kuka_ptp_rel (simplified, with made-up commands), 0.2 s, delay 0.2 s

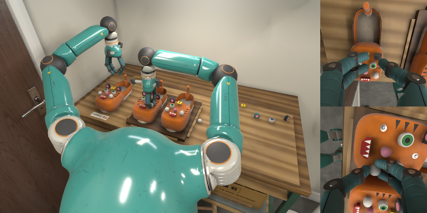R joints 127 33 -68 95 105 -98 89, 413 61 121, 0 0 -100, 100 5 0, 8, tips 0 -13 145, 12 10 146, -12 13 146. L joints 125 70 -73 76 -76 108 -65, 566 283 186, 0 1 -100, -19 -98 0, 16, tips 0 17 146, 12 -16 147, -12 -16 146. Torso joints 393. Base. Camera -271 -163 678, 76 20 -62, 23 -97 -3

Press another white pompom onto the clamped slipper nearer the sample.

R: PTP_REL {A1 -0.22, A2 0.03, A3 -0.11, A4 0.02, A5 -0.21, A6 0.12, A7 -0.13}
R: GRIP(10.9)
R: SET_thumb({thumb_x 0.0, thumb_y -19.8, thumb_z 8.2})
R: SET_index({index_x 0.0, index_y 13.6, index_z 4.9})
R: SET_middle({middle_x 0.0, middle_y 16.2, middle_z 5.5})
L: GRIP(15.8)
